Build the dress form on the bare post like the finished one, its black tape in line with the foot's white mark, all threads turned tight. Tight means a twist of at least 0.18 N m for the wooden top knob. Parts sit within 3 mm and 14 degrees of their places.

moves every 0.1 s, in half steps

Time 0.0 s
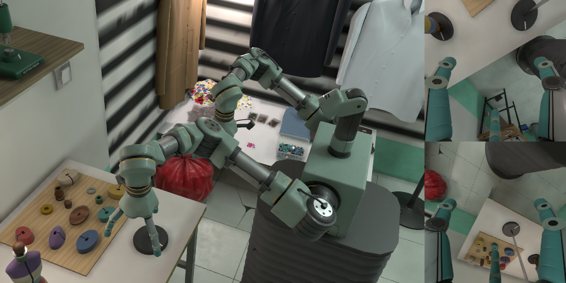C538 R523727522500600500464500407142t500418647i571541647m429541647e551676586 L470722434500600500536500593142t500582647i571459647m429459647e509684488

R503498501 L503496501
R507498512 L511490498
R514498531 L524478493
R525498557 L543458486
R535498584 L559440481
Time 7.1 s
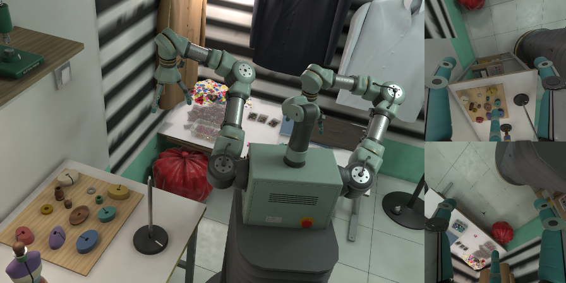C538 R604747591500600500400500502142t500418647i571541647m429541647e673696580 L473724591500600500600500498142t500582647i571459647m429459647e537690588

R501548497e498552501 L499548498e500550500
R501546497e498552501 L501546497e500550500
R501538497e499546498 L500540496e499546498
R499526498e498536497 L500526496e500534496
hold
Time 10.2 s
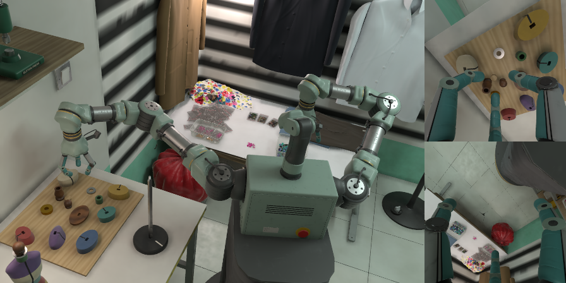C538 R604756591500600500400500502142t500418647i571541647m429541647e673707579 L399767535500600500596499472049t500535645i527485645m473485645e456726565

L408540425501510502500
L408540425501508502500
L410538429501508502500
L426532440501506502500
L444524454
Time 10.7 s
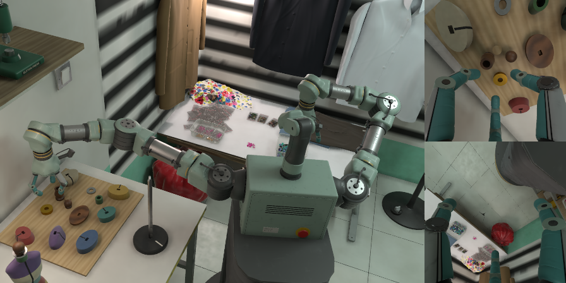C538 R604756591500600500400500502142t500418647i571541647m429541647e673707579 L377777519501600500594499465062t500539646i534481646m466481646e441730542

L470512474499502503500
hold
hold
hold
hold
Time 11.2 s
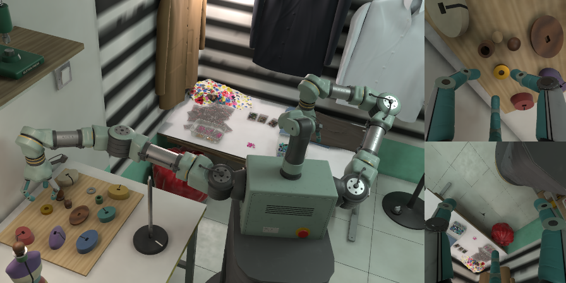C538 R604757591500600500400500502142t500418647i571541647m429541647e673707579 L373779516500600500593500464062t500539646i534481646m466481646e439732536

hold
hold
hold
L504496500
hold
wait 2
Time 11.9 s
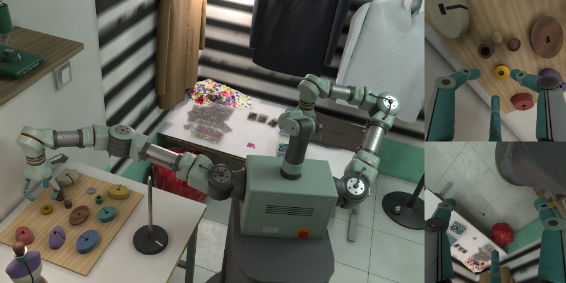C538 R604756591500600500400500502142t500418647i571541647m429541647e673707579 L373779516500600500593500464062t500539646i534481646m466481646e439732537

L502518496
L504540495
L504556495501500497500
L505558497
L504548495
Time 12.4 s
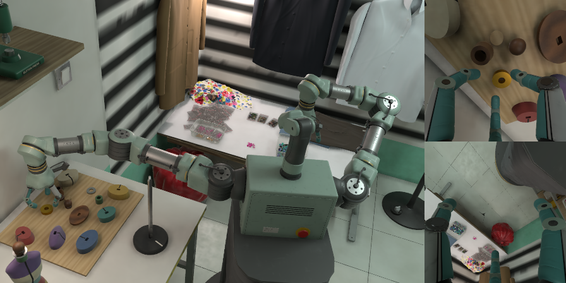C538 R604756591500600500400500502142t500418647i571541647m429541647e673707579 L373788515501600500593499464062t500539646i534481646m466481646e439737538

L503536498t500496500i497501500m503501500
L502522499t500489500i490505500m510505500
L503512501t500497500i496502500m504502500
L502504499t500499500
Lt500501500i496502500m499500500
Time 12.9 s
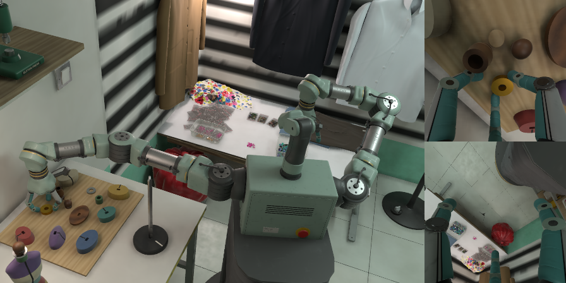C538 R604756591500600500400500502142t500418647i571541647m429541647e673707579 L374793515501600500593499464051t500534646i529483646m471483646e439740538

Lt500496499i496502499m504502499
Lt500492498i492505498m509505498
Lt500498500i498501500m502501500
Lm501501500
Lt500496499i497502499m504505498
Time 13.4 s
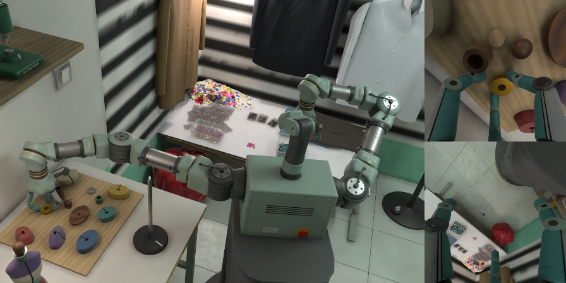C538 R604756591500600500400500502142t500418647i571541647m429541647e673707579 L374793515501600500593499464044t500532646i524486646m474483646e439740538

L503494498t500494498i494503498m506506498
L503486498t500493498i493504498m507506498
L503472498m507506498
L502448499501498502500m507507498
L505426497501494502500
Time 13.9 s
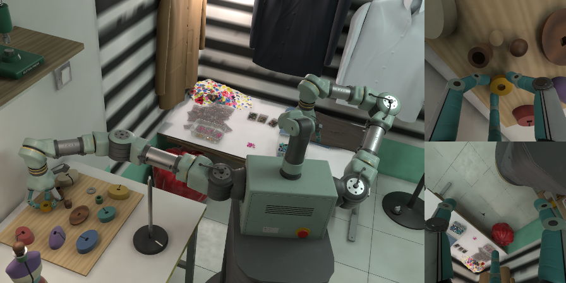C538 R604756591500600500400500502142t500418647i571541647m429541647e673707579 L374788515501600500594500465037t500530646i517490644m475484646e439738538

L515402493500482500500
L530388488500472500500
L551384483498464501500
L566390478498462501500m505508497
L580398474500460500500
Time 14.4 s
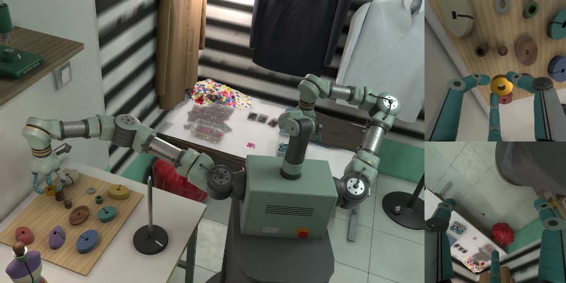C538 R604756591500600500400500502142t500418647i571541647m429541647e673707579 L381767513500600500599500484037t500530646i516490644m475484646e442724542

L588404472499460498500
L594410471499462498500
L596414470499462498500
L599416470500462500500
L601418469500462500500e537450527
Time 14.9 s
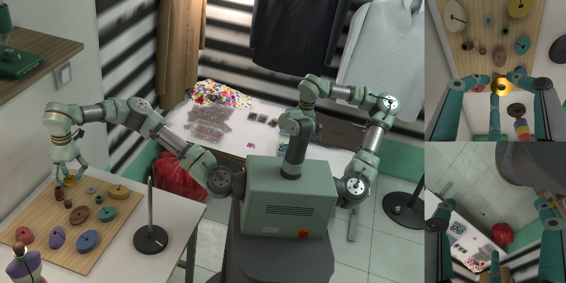C538 R604757591500600500400500502142t500418647i571541647m429541647e673707579 L403746506500600500599500516037t500530646i516490644m475484646e451712549

L601418469500462500500e536452520
L601420469499462498500e534452514
L602422468501462497500m505509497e541444510
L604424467499462498500e546436507
L604424467499462498500
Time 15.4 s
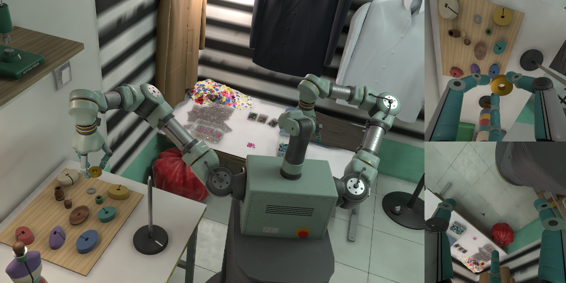C538 R604757591500600500400500502142t500418647i571541647m429541647e673707579 L425730500500600500590500544037t500530646i516490644m474485646e459700552

L606426466499460498500e553432503
L606428466500460500500e553436498
L609432467500462500500
L612438465500462500500e551446495
L614448464501462497500e546454495
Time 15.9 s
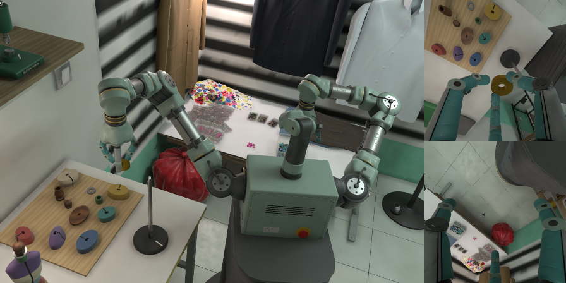C538 R604756591500600500400500502142t500418647i571541647m429541647e673707579 L448715493499600500573500568037t500530646i516490644m474485646e470686551

L606466466501468497500
L594484471499474498500
L573498477499484498500
L552502482
L529502490
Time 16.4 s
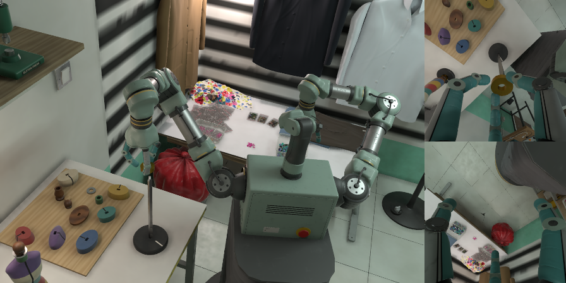C538 R604757591500600500400500502142t500418647i571541647m429541647e673707579 L464713488500600500562500578037t500530646i516490644m474485646e473682550

L515500493
hold
L503496498
hold
L502498499
L503508498499500503500
L503520498500500504500
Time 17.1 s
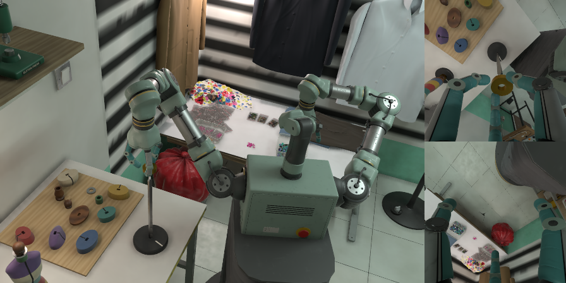C538 R604756591500600500400500502142t500418647i571541647m429541647e673707579 L466714487500600500562500578037t500530646i516490644m474485646e472683550

L503524498
L501522497
L501518497
L502514496
L503512498
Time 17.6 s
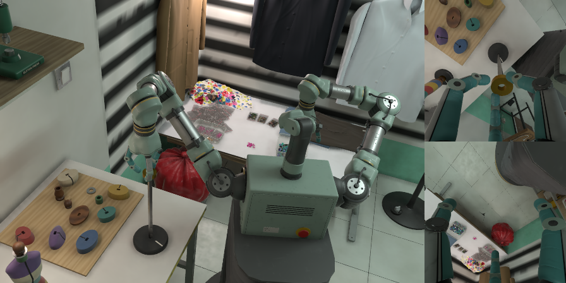C538 R604756591500600500400500502142t500418647i571541647m429541647e673707579 L466718487499600500562501578037t500530646i516490644m474485646e469686551

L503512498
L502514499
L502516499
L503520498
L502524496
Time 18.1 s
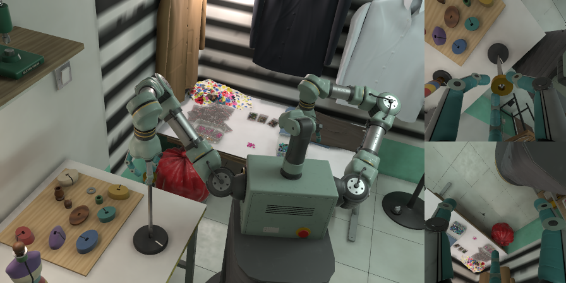C538 R604756591500600500400500502142t500418647i571541647m429541647e673707579 L466723487499600500562501578037t500530646i516490644m474485646e467689551

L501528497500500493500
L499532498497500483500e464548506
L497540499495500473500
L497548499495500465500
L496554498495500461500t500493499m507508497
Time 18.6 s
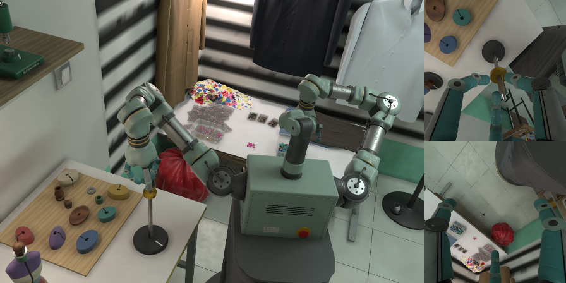C538 R604756591500600500400500502142t500418647i571541647m429541647e673707579 L466731488512599498562494578030t500526645i516490644m478491644e459700552

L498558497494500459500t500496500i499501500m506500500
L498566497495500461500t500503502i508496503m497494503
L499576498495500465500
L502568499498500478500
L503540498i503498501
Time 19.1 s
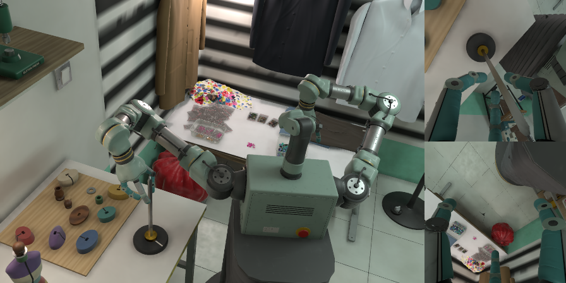C538 R604756591500600500400500502142t500418647i571541647m429541647e673707579 L465744487538592494559481579036t500527646i522487646m478487646e451718554

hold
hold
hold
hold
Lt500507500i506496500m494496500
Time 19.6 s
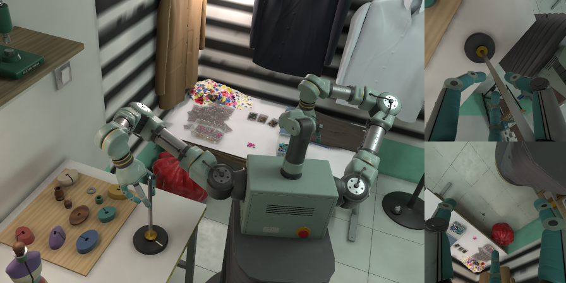C538 R604756591500600500400500502142t500418647i571541647m429541647e673707579 L466748487540592494558480579039t500528647i524486647m476487646e450719554

Lt500512500i510494500m490494500
Lt500510500
hold
hold
hold
hold
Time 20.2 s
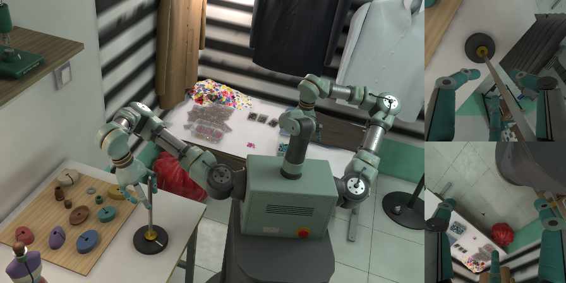C538 R604756591500600500400500502142t500418647i571541647m429541647e673707579 L466748487540592494558480579062t500539647i534481647m467481647e450719554

hold
L482488501
L459480506t500496500i496502500m504502500
L425476515t500495500i496503500
L401480525502502503500t500499500i499501500m501500500
L387496538503504510500t500492498i490506497m510506497
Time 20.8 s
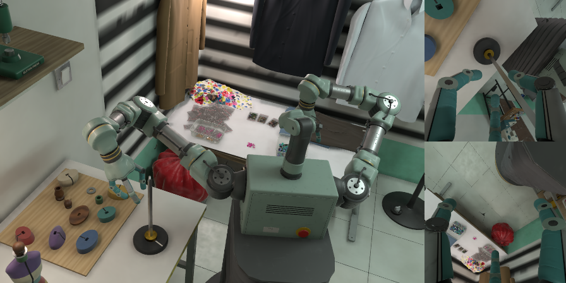C538 R604756591500600500400500502142t500418647i571541647m429541647e673707579 L455745490540592494558480579055t500535647i531483647m469482647e454713555

L385512546504506514500t500499500i498501500m502501500
L389528552506508517500t500493499i492505498m508505498
L390536553507510519500t500502501i503498501m497498501
L392540554507510519500
L393542556507510519500
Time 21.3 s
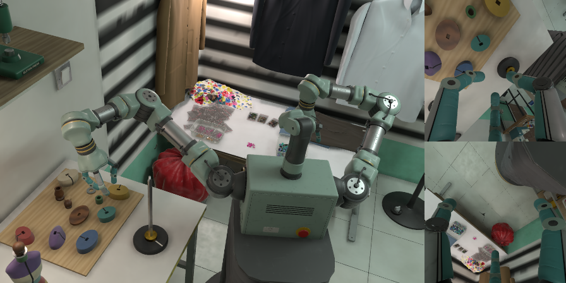C538 R604757591500600500400500502142t500418647i571541647m429541647e673707579 L429751501529596495565484574047t500532646i527485646m473484646e457707556

L393544556505508520500m498499501
L393544556505508520500
L393544556505508520500
L395546555505510520500
L395546555505510520500
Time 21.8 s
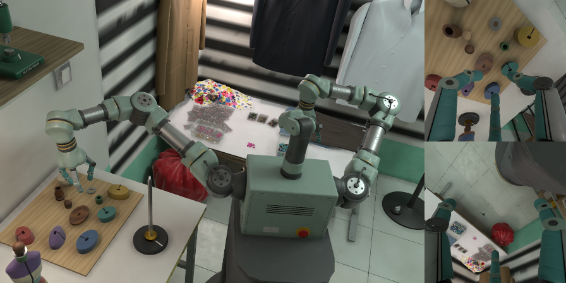C538 R604756591500600500400500502142t500418647i571541647m429541647e673707579 L405761514516599497572491569051t500533647i529483646m471483647e454710554

L396546556505510520500
L395546555504510518500
L398544552504510518500
L417536544504506514500
L438526533502504511500
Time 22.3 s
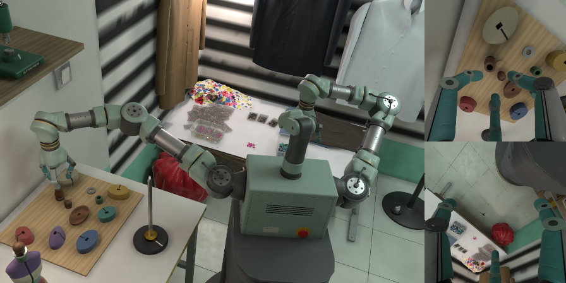C538 R604756591500600500400500502142t500418647i571541647m429541647e673707579 L383772527503600499577498564051t500533647i529483646m471483647e447718548

L465514516501502506500
hold
hold
hold
hold
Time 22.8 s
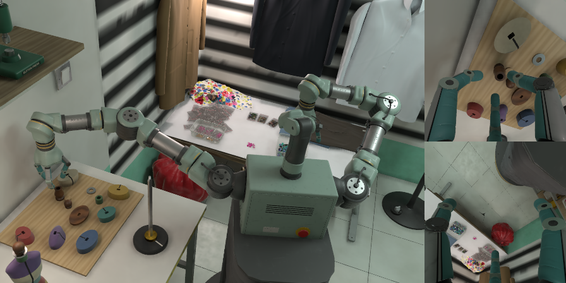C538 R604756591500600500400500502142t500418647i571541647m429541647e673707579 L378774529500600500578500563051t500533647i529483646m471483647e445720546

hold
L501520497
L501542497
L501558497
L502558499
L502548499501500502500
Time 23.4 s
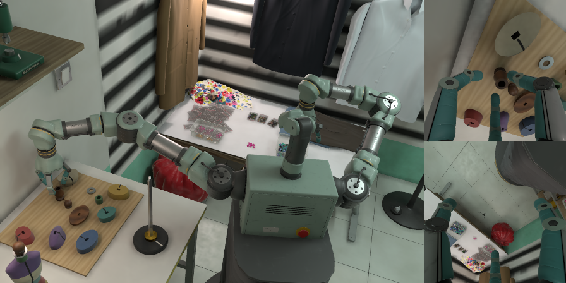C538 R604757591500600500400500502142t500418647i571541647m429541647e673707579 L378783529500600500578500563051t500533647i529483646m471483647e445725548

L503536498t500496500i497502500m504502500
L503522498t500489500i490506500m510506500
L503512498t500497499i496502499m504503499
L502504499t500498500i499501500m502501500
Lt500499500i496502500m500501500
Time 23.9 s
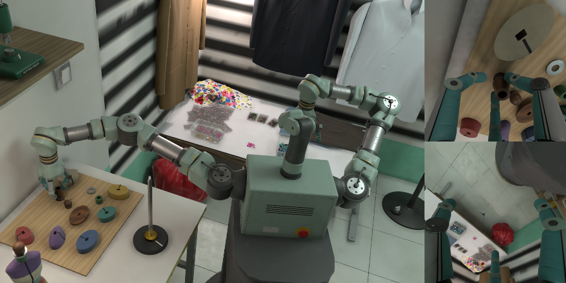C538 R604756591500600500400500502142t500418647i571541647m429541647e673707579 L378788529500600500578500563039t500528646i524487646m477486646e445729549

Lt500495499i496502499m505503498
Lt500492498i491505497m509506497
Lm509506497
hold
Lt500494498
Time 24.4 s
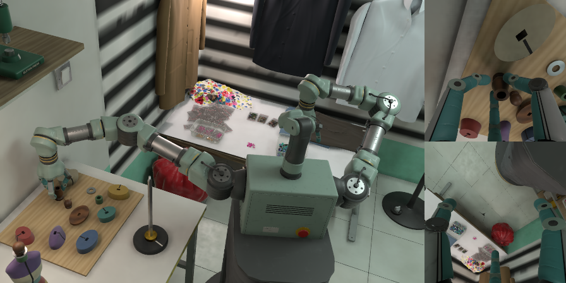C538 R604756591500600500400500502142t500418647i571541647m429541647e673707579 L378789529500600500578500563029t500525646i516491644m480486646e445729549

Lm506508497
L503486498
L503472498
L507450496
L514430492
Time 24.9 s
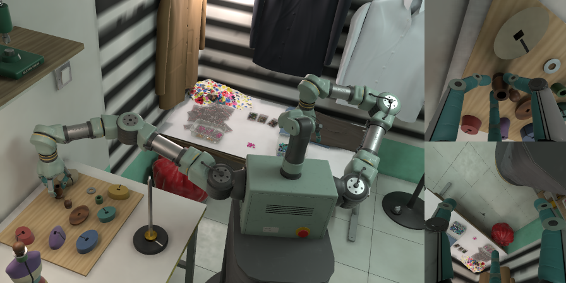C538 R604757591500600500400500502142t500418647i571541647m429541647e673707579 L378786529500600500578500563029t500525646i515491643m480486646e445727549

L533412485500502500500
L551400476m505509497
L570398469500504500500
L579402464500504500500
L584406461499504498500
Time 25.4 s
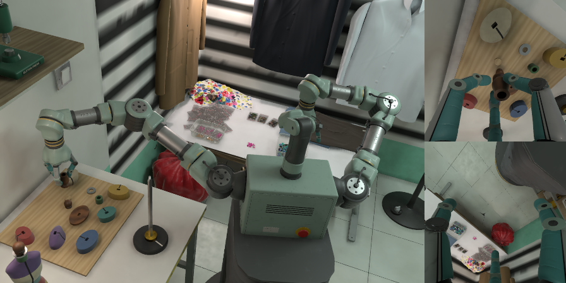C538 R604757591500600500400500502142t500418647i571541647m429541647e673707579 L389765524499600500579500561029t500525646i515491643m479487646e452714554

L585410460499504498500
L588412460499504498500
L590412459500504500500
L590412459500504500500
L590414459
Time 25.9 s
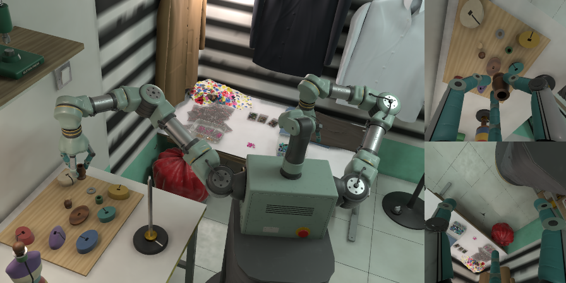C538 R604757591500600500400500502142t500418647i571541647m429541647e673707579 L407746516499600500581501559029t500525646i515491643m479487646e461702558

L592416458499504498500
L592416458499504498500
L592418455499504498500m504509497
L592418455499504498500e535456493
L593420457e534456491
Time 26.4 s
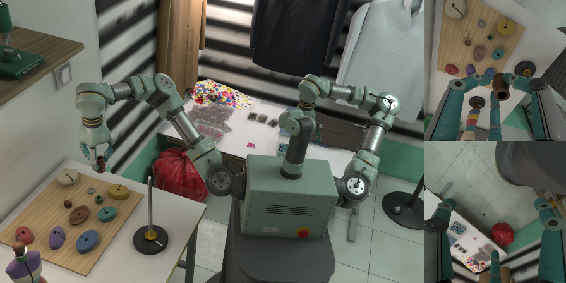C538 R604757591500600500400500502142t500418647i571541647m429541647e673707579 L427728507499600500583501556029t500525646i515491643m478487646e470691557

L595420456501504497500e537454487
L597422455
L598426454500504500500
L602434452500504500500
L603444454
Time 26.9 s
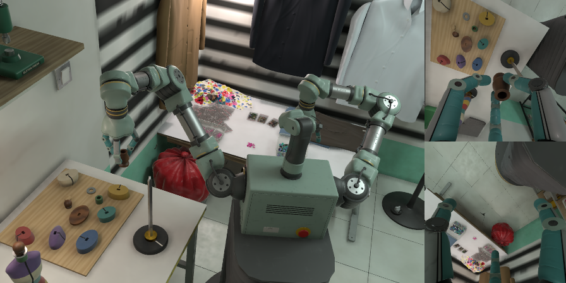C538 R604756591500600500400500502142t500418647i571541647m429541647e673707579 L448712497499600500584500554029t500525646i515491643m478488646e478680553

L600464456499504498500
L588482460
L569496467
L548502475
L528502485
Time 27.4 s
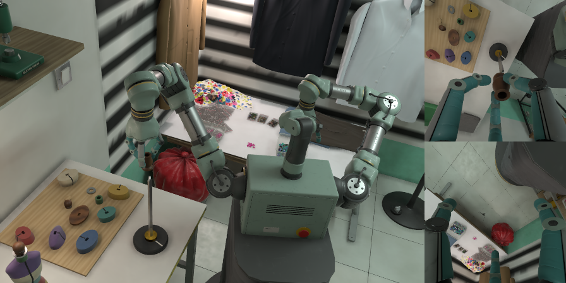C538 R604757591500600500400500502142t500418647i571541647m429541647e673707579 L465708490500600500585500553029t500525646i515491643m478488646e480677550

hold
Lm507507497
hold
hold
L501510497
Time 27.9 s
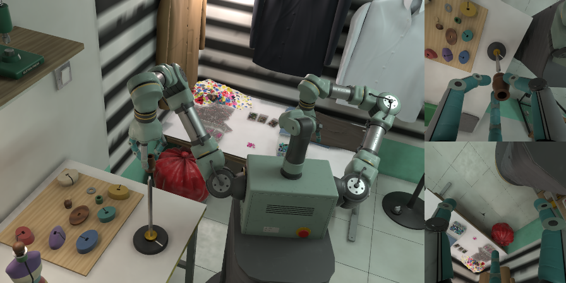C538 R604757591500600500400500502142t500418647i571541647m429541647e673707579 L467708489500600500585500553029t500525646i515491643m478487646e479678550

L499522498
L499528498
L499524498e477524509
L501518497
L502514496
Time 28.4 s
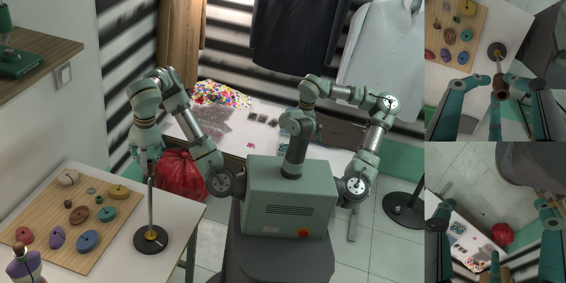C538 R604757591500600500400500502142t500418647i571541647m429541647e673707579 L466713489500600500585500553029t500525646i515491643m478487646e475682551

L502514496
L503514498
L502516499
L502518499
L501520497
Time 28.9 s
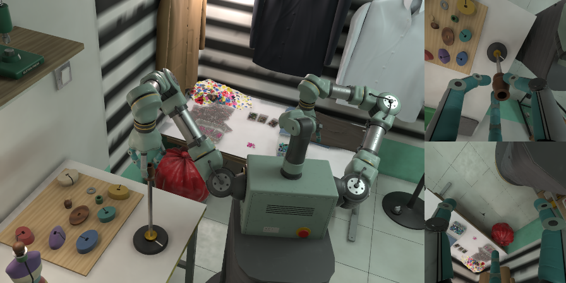C538 R604756591500600500400500502142t500418647i571541647m429541647e673707579 L466717489500600500585500553029t500525646i515491643m478487646e472685552

L502522496
L502528496499500498500
L502532499496500493500
L500544500492500484500
L498552501486500473500
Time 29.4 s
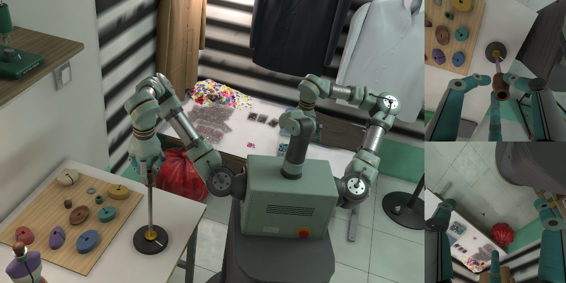C538 R604756591500600500400500502142t500418647i571541647m429541647e673707579 L466724489504600497585498553029t500525646i515491643m478487646e467691554

L497560502483500468500
L496564500481500465500e445614529
L497566499481500465500e453618526
L500568500482500467500e465614526
L502576499486500473500e479602527
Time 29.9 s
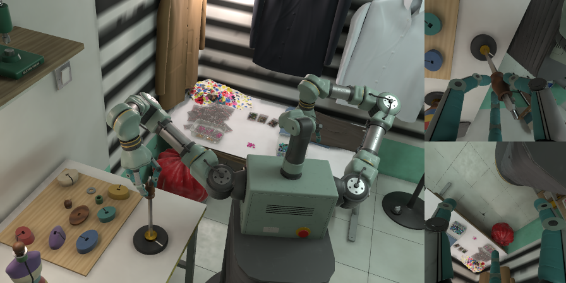C538 R604757591500600500400500502142t500418647i571541647m429541647e673707579 L466739489529594483583484554029t500525646i515491643m478487647e456715559

L502586499492500484500e488586523
L503596498
L502600499499500498500
L502602499
L502602499
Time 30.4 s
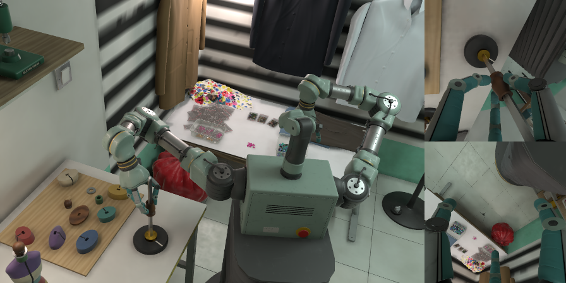C538 R604756591500600500400500502142t500418647i571541647m429541647e673707579 L466760489537591480581479555029t500525646i515491643m478487647e454731564

L502602499
L502600499
L502584499
L502566499e507536512
L501542497e505524509
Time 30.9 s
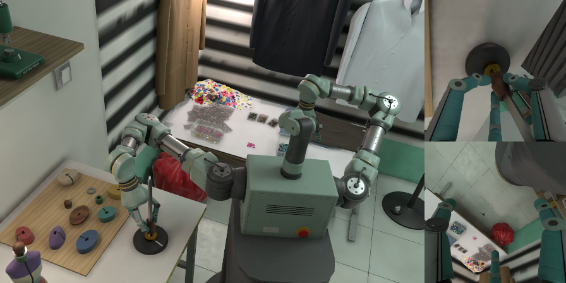C538 R604756591500600500400500502142t500418647i571541647m429541647e673707579 L466780489537591480581479555029t500525646i515491643m478487647e456740567

L501526497
L502512499
L502504499t500496498m505506497
Lt500499499m502502499
L500498500t500501500i501500500m499500500
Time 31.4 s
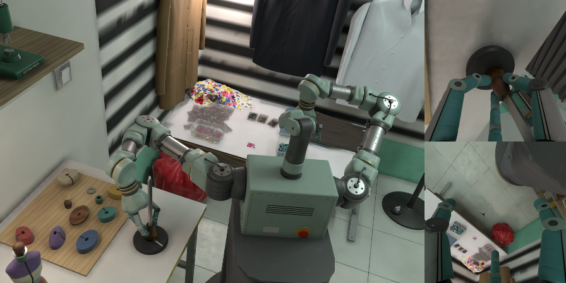C538 R604756591500600500400500502142t500418647i571541647m429541647e673707579 L466784489536591480581480555030t500525646i515491643m478487646e456742568

L497498502t500502500i502499500m498499500
L494498501t500503500i504498500m497499500
L492496502t500504500i504497500m496498500
L492496502t500506500i509494502m495497500
Li509494503m496498500
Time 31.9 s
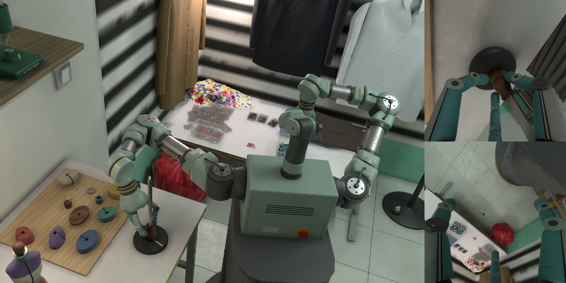C538 R604756591500600500400500502142t500418647i571541647m429541647e673707579 L465784490536591480581480555040t500530646i520488644m473484647e456742568

Li508495503
Li505497502
hold
Li502499500
L498496501
L484486508
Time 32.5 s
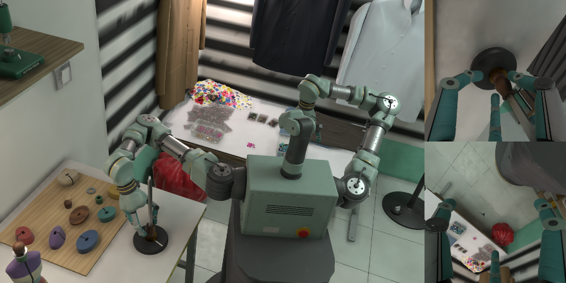C538 R604756591500600500400500502142t500418647i571541647m429541647e673707579 L464784490536591480581480555050t500533646i528483647m471483647e457741568

L462476518t500505501i504498500m496498500
L430466531499498503500t500513501i511494500m489494500
L404464538501496506500t500521500i518490500m482490500
L385470537505492516500t500525500i523487500m478487500
L375478534507488524500t500523500i521488500m479488500
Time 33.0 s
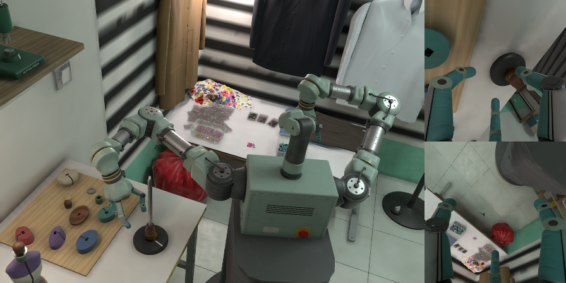C538 R604757591500600500400500502142t500418647i571541647m429541647e673707579 L451779496535592480581481556080t500549647i541476647m459477647e458732569

L372488529510484529500
L371494527512482530500m493496499
L372498524513482532500
L372498524513482532500
L370500525514482531500
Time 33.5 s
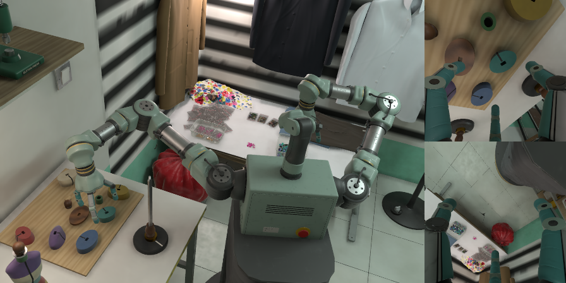C538 R604756591500600500400500502142t500418647i571541647m429541647e673707579 L419777503515599492576494565119t500567647i558466647m442467647e455721562

L374500523513482529500
L395500520512486523500
L421500513508490516500
L455500506
hold
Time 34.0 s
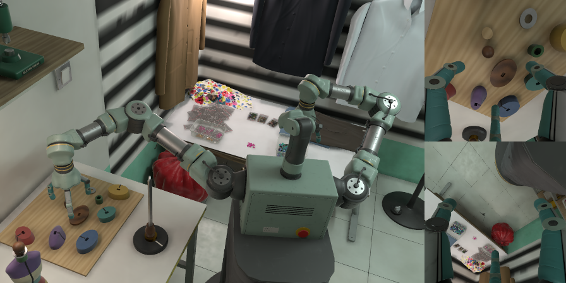C538 R604756591500600500400500502142t500418647i571541647m429541647e673707579 L398778508501600500569500572119t500568647i558466647m442467646e450718553

hold
hold
hold
L501520497
L502542496
